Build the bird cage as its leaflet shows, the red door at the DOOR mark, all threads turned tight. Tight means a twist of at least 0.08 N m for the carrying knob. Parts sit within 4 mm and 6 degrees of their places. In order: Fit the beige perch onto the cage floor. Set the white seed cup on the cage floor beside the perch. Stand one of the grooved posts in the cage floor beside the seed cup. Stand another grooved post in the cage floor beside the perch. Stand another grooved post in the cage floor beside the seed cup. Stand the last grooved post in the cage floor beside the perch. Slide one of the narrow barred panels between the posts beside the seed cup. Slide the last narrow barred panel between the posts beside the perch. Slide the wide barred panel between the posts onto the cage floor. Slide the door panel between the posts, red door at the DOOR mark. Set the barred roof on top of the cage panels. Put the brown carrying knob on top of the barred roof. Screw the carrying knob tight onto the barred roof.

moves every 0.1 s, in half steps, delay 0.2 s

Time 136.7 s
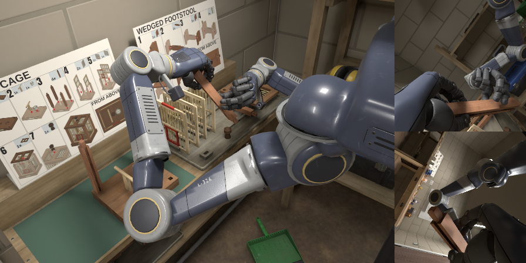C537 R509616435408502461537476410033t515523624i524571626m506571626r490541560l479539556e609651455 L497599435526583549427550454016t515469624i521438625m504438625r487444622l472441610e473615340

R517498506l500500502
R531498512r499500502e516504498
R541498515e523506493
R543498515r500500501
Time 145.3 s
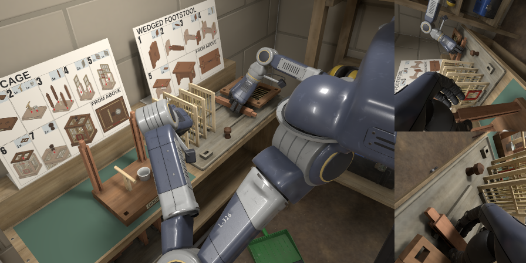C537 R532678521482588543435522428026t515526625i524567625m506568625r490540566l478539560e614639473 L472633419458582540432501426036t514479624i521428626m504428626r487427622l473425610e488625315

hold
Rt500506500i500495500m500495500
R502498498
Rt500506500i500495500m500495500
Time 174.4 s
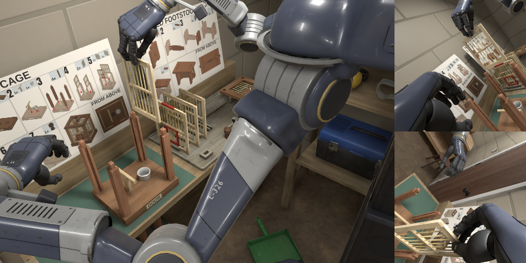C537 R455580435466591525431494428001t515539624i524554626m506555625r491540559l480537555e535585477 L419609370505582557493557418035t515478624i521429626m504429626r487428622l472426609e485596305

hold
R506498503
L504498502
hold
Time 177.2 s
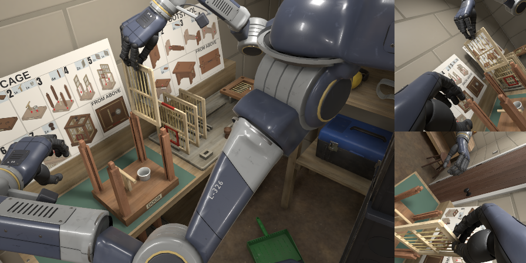C537 R455585435464590525432494427001t515539624i524554626m506555625r491540559l480537555e537588477 L420609370505582557493557418035t515478624i521429626m504429626r487428622l472426609e485596305

R504510500
R504510500
R504510500
R504508500
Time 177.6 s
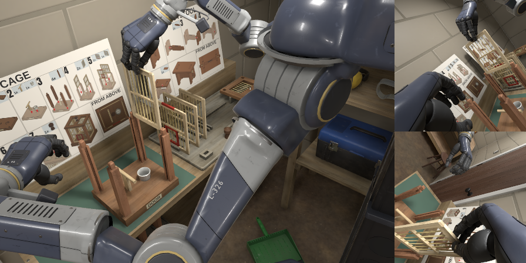C537 R455587435464590525432494427001t515539624i524554626m506555625r491540559l480537555e538590477 L420609370505582557493557418035t515478624i521429626m504429626r487428622l472426609e485596305

R504508500
R504510500
R504510500
R504510500
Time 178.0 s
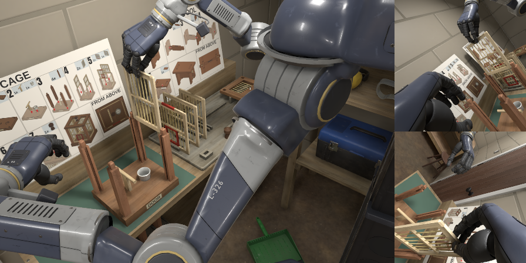C537 R455589435464590525432494427001t515539624i524554626m506555625r491540559l480537555e539592477 L420609370505582557493557418035t515478624i521429626m504429626r487428622l472426609e485596305

R504508500
hold
hold
R504510500
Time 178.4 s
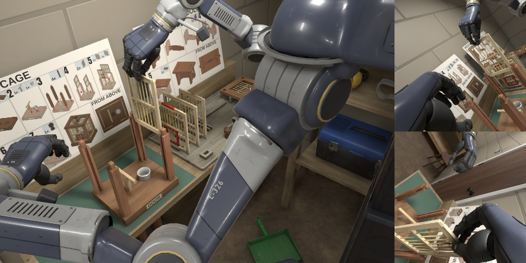C537 R455592435464590525432494427001t515539624i524554626m506555625r491540559l480537555e540593476 L420609370505582557493557418035t515478624i521429626m504429626r487428622l472426609e485596305

R504524500
R502540502
R502552502
R504566500
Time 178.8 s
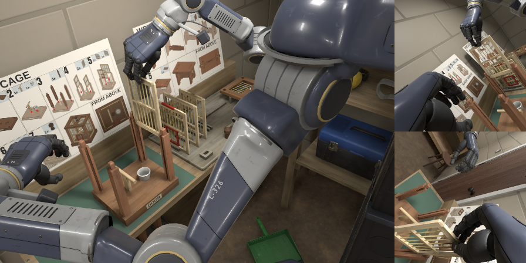C537 R455595435464590525432494426001t515539624i524554626m506555625r491540559l480537555e541595476 L420609370505582557493557418035t515478624i521429626m504429626r487428622l472426609e485596305

R504576500
R504580500e536536488
R504578500e534532488
R504576500500502500500e530530485
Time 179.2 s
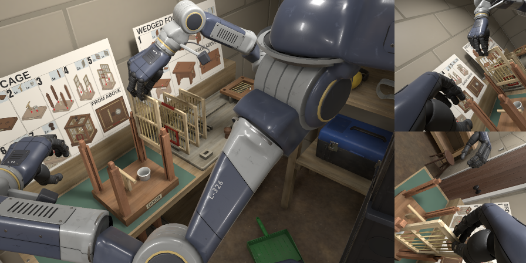C537 R455609435464590525432494427001t515539624i524554626m506555625r491540559l480537555e548603473 L420609370505582557493557418035t515478624i521429626m504429626r487428622l472426609e485596305

R504572500
R504558500 L504498500
R502544500
R502530500
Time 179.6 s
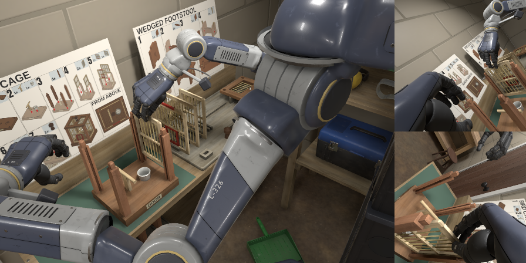C537 R455626435465590526432494427001t515539624i524554626m506555625r491540559l480537555e555610470 L420609370505582557493557418035t515478624i521429626m504429626r487428622l472426609e485596305

R504518500
R504508500
hold
hold
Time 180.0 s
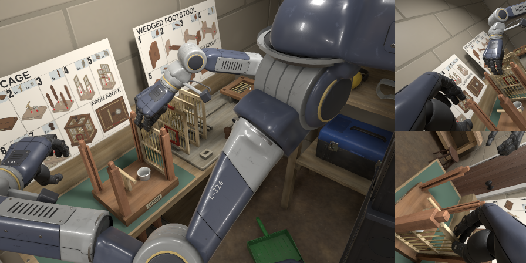C537 R455634435465590526432494427001t515539624i524554626m506555625r491540559l480537555e558613468 L420609370505582557493557418035t515478624i521429626m504429626r487428622l472426609e485596305

Rt501510497i499495498m500495498l500500501
Rt501500500i500499500m500499500l500500501
Rt500498500i500502500m500502500l501500500
Rt500498500i500503500m500503500l500500499
Rt500497500i500504500m500504500
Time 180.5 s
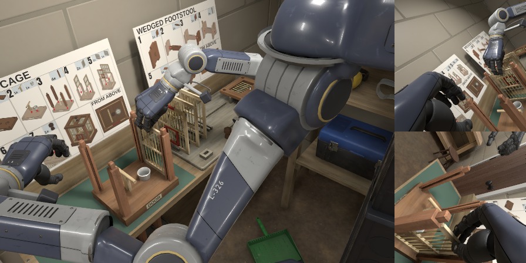C537 R455634435465590526432494427003t515537625i524555626m506555626r491541559l480537556e558613468 L420609370505582557493557418035t515478624i521429626m504429626r487428622l472426609e485596305

Rt500493500i500508500m500507500r500500502l500500501
Rt500495500m500505500r500500504
Rl500501504
Rr499500504
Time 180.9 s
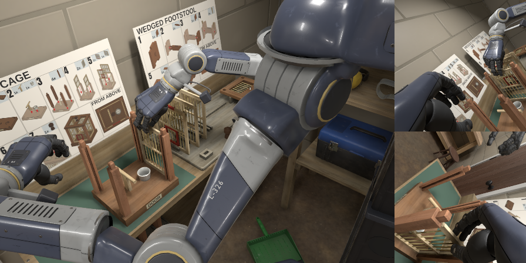C537 R455634435465590526432494427014t514532625i524561626m506561625r491540560l479537555e558613468 L420609370505582557493557418035t515478624i521429626m504429626r487428622l472426609e485596305

hold
R506492499l500501501
R508484497r500500502
R513472493
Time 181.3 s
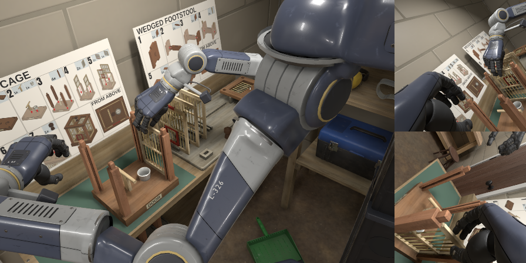C537 R455634435465590526432494427018t514531624i524564626m506563625r490540564l479538559e558613468 L420609370505582557493557418035t515478624i521429626m504429626r487428622l472426609e485596305

R517462490
R520460488t501500500
R517468492
R511480495
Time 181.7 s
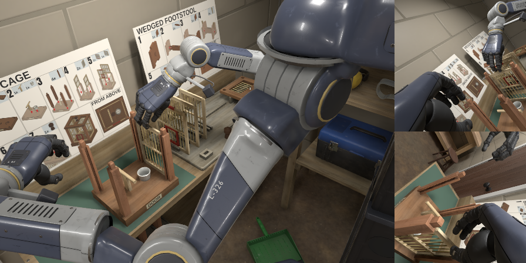C537 R458627433465590526432494427018t514531624i524564626m506563625r490540566l479539559e557612469 L420609370505582557493557418035t515478624i521429626m504429626r487428622l472426609e485596305

R506490499
hold
hold
hold
